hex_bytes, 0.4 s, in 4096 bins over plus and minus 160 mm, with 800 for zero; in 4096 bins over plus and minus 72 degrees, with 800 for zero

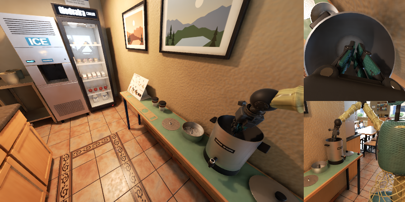R 463 404 411, 14 94 32, 92 1 -40, 8. Base. Camera 1453, 0 50 87, 100 0 0

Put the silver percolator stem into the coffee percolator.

7FC8088048038018017F8800800800
